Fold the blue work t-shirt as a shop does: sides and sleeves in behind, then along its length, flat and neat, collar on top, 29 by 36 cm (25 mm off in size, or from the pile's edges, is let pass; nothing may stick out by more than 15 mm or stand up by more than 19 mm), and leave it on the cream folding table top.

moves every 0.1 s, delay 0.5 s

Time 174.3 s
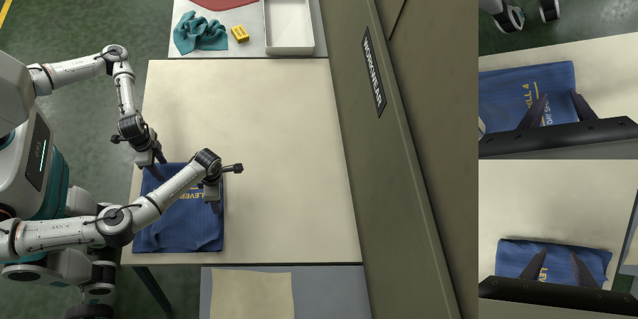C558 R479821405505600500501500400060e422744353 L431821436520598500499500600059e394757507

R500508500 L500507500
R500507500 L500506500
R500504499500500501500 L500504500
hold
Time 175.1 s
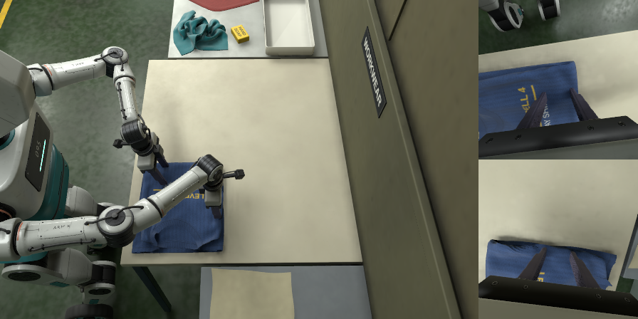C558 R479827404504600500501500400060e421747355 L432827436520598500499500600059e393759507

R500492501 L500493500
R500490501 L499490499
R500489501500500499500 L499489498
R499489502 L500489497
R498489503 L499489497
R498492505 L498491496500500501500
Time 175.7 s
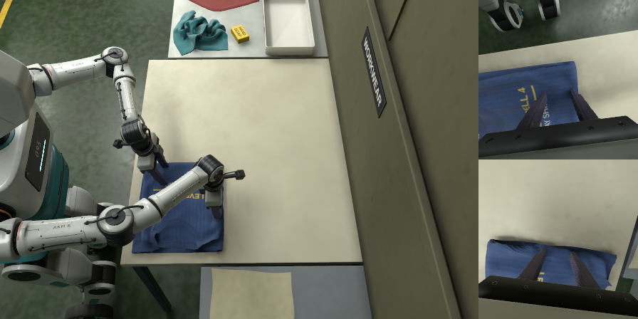C558 R479826404503600500501500400060e422746355 L432826436520598500499500600059e393759507

R497493506 L497493494
R495494511500500499500 L495495489500500502500
R492495516500500498500 L492496483500500503500
R489497522500500498500 L490496477500500503500
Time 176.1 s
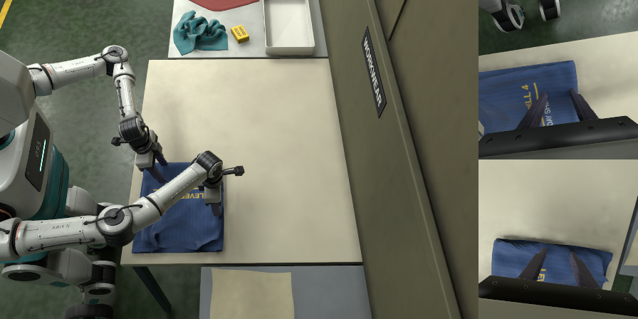C558 R479822404504600500501500400060e422744354 L431822435520598500499500600059e394757506

R488498525500500498500 L488497473500500503500
R487498527500500498500 L487498472500500503500
R487499526500500498500 L487500473500500503500e512498475
R487501527500500497500 L487501472500500503500e511499475
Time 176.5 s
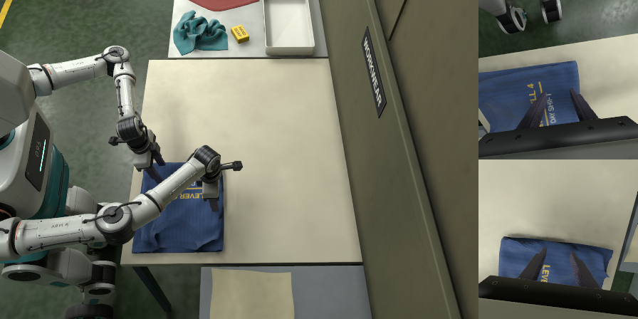C558 R477818409505600500501500400060e422742355 L429818431518598500499500600059e397757502

R487503527 L487502471500500504500
R488504526500500498500 L488504473500500504500
R489505523500500498500 L489505477499501503500
R492506516500500498500 L492506483499501502500
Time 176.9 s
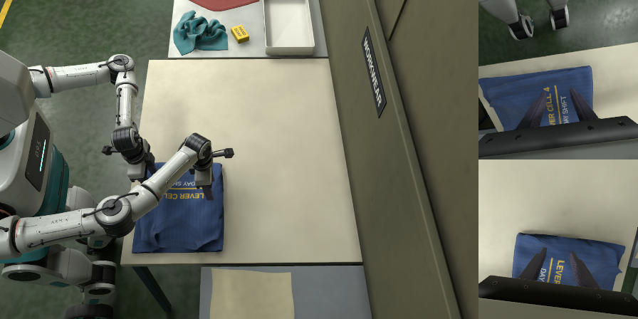C558 R472817419508600500501500400060e420741361 L424817420514599500499500600059e403757492

R495506510 L495506489500500502500
R497506506501500499500 L497507494
R498507504 L498508496
R499508503 L499508497
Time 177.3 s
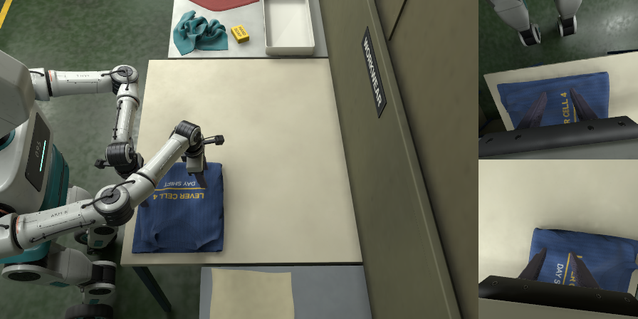C558 R467818431512599500501500400060e418742369 L419818408508600501499499600059e406759481

R499508502 L499508497
R499508501 L499508498
R500507501 L500508499
R500507501 L500507500499500501500
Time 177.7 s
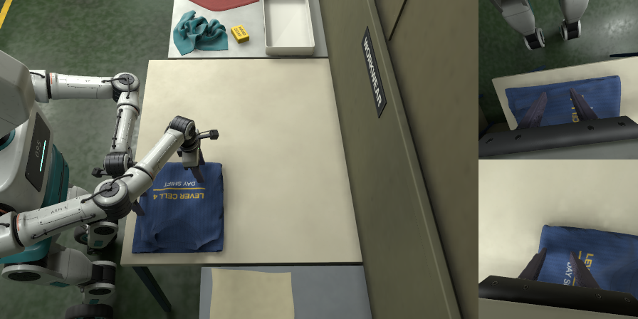C558 R464821435514599500501500400060e417744371 L416821403506600501499499600059e406760477

R500506501 L500506500
R500504500 L500504500500500500500
hold
hold
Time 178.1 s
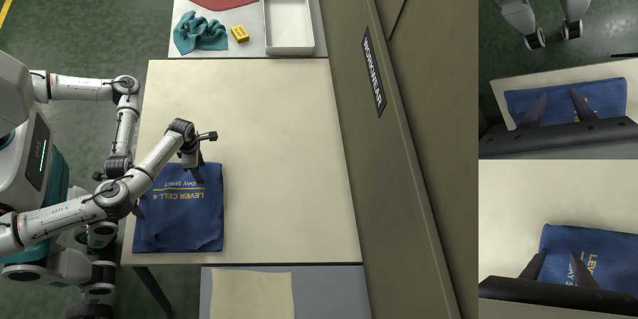C558 R464824436514599500501500400060e417746372 L416825402506600501499499600059e406762477

hold
hold
hold
R500497500 L500497500
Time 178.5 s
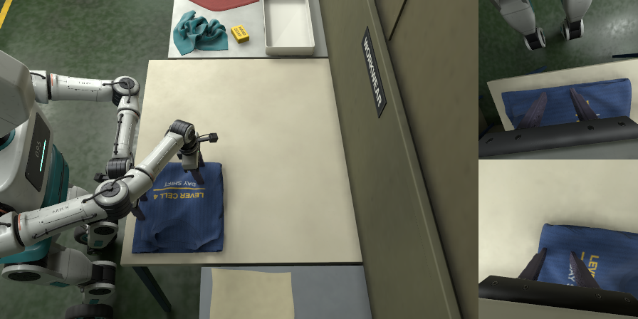C558 R464826436514599500501500400060e416746372 L416827402505600500499500600059e405763477

R500493500 L500494500
R500491499 L500492499
R500490499 L500491499
R501490498 L501491500
R500490497 L501491500
R500491497 L501492499
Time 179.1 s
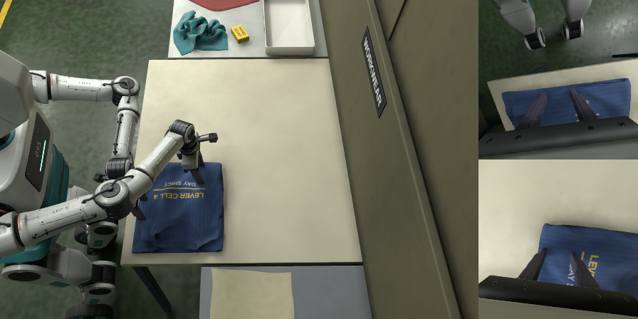C558 R464825436514599500501500400060e417746372 L416826402506600500499500600059e405763477

R501492496500500500494 L501493498500500500494
R501493493 L502494498500501501500
R501494488500500502485 L504495498500502501485
R503495480 L506495496500502500500
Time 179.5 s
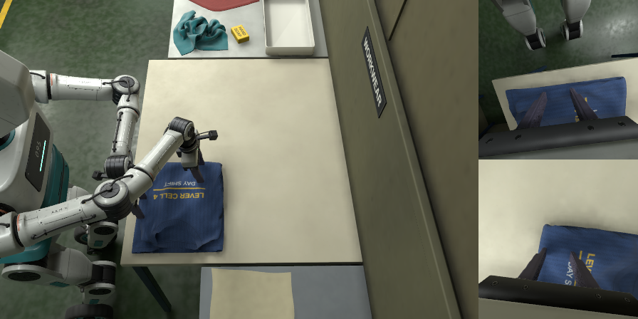C558 R464821435514599500501500400060e417743370 L416822402505600500499500600059e406761477

R504496472499500503491 L507496493500502500476
R505497465499500503500 L508496491500503501500
R505497463500500503492 L509497490500503501492
R505498462500500503500 L509498490500503501500
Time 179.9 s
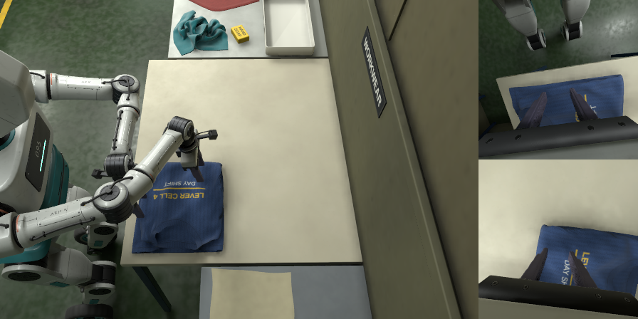C558 R464818432513599500501500400045e419741367 L417819401505600500501500600059e407760476

R504500462498500503493 L509500490499503501494
R503502460497499503500 L510501490497503501500
R503504458496499504494 L510503489496503501493
R503505459496499504500 L509504489496503501500
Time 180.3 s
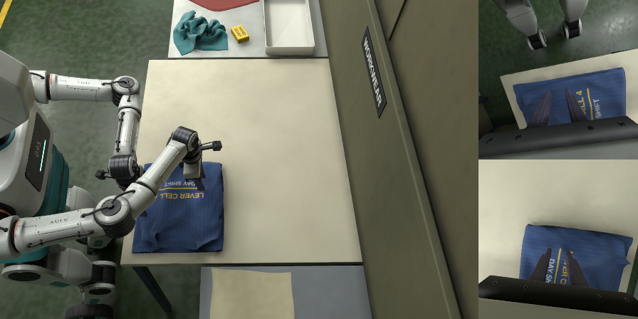C558 R467816418509600500501500400028e422740354 L421817398504600500505500600027e408758472

R503506463495499503495 L509505490496503501495
R502506472495499502500 L507505493496503501500
R501507483496499502500 L504505496496503501500
R500507492 L501505498
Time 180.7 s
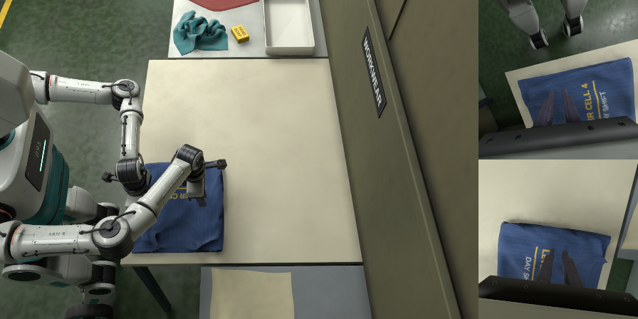C558 R468817400505600497502497400015e423739341 L425818393501600496510503599014e408758469

R500507498499500501500 L500506499499500501500
R500507500499500500500 L500507500499500501500
R500507501499500500500 L500507500499500500500
R500507500499500500500 L500507501
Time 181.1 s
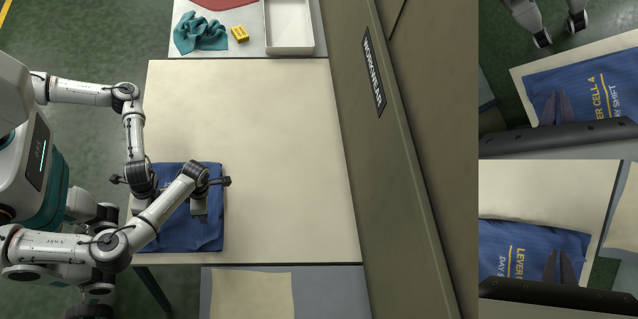C558 R469819388501600491504491401009e423740336 L428820390499600491514509599009e408760468

R500507500 L500507500499500500500
R500507500499500500500 L500507500
R500507500 L500506500e500499502
R500507500 L500505500
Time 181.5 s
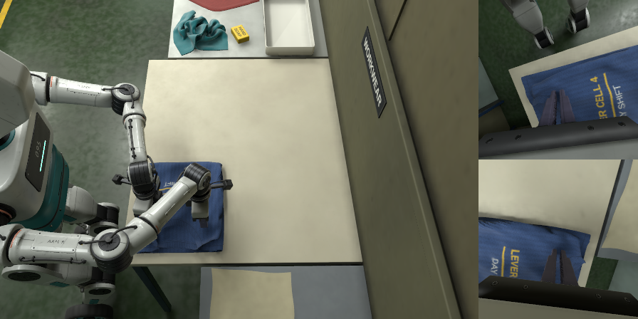C558 R469822388500599489504489401009e423742337 L428823390498599489514511598009e407762469

R500506500 L501505500
L500504500499500500500
hold
hold
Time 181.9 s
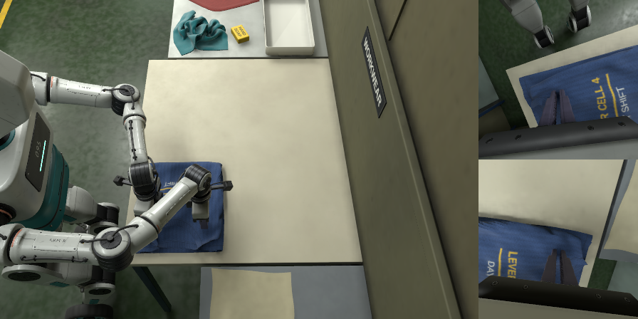C558 R469825387500599488504488401009e423743338 L428826390498599488514512598009e407763469

hold
hold
R501501499499500500506 L500500499501500500507
R501501498500500500511 L500501497503500500513
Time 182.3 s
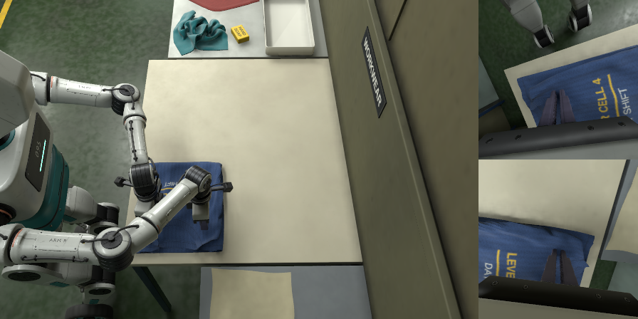C558 R469827387500599488504488401009e423744338 L428827390498599487514513598009e406763470

R500501497502500500500 L500501496503500500500
R500501496503500500516e500497491 L500501496503500499507
R500501496503500500500 L499501497503500499500
R500500497503500500506 L499501497503500500506
R500501497503500500500 L499501496502500500500
R500501497502500500506 L500501496502500500507
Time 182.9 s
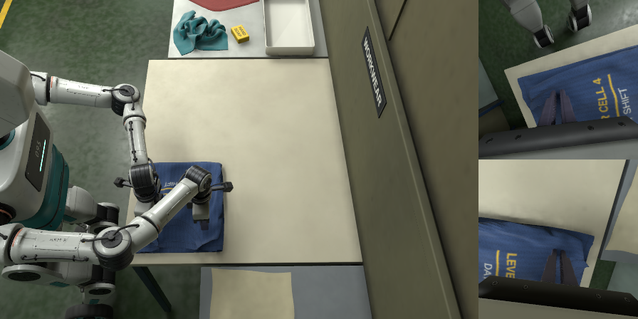C558 R469827387500599488504488401010e423744337 L428827389498599490514510598022e407763467

R500501497502500500500 L500500496
R500501497502500501505 L500500496501500500506
R500501496 L500501497501500499500
R500501497501500500506 L500501497501500499506
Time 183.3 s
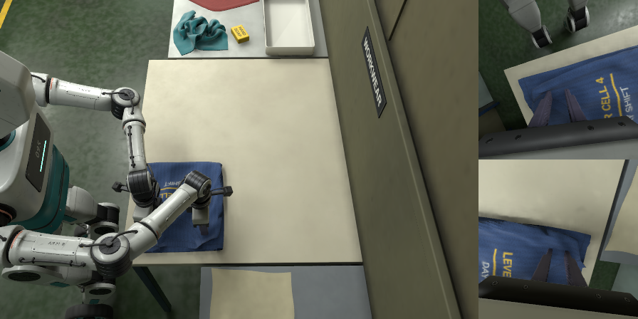C558 R469827385501600493504493400031e422743333 L427827387499600494514506599034e407762463

R500501497 L499500496501500500500
R500501497501500500505 L499501496501500500507
R501500496 L499501496
R501500496501500500506 L500501497500500500506
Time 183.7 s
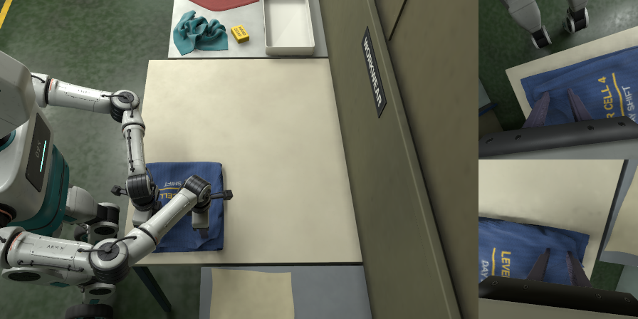C558 R469827384500600496504496400042e422743331 L427827386499600497514504599046e407762460

R500501497 L500500496
R500501497501500500506 L500500496501500500507
R500501497 L499501496
R500501497500500500505 L500501497500500500506
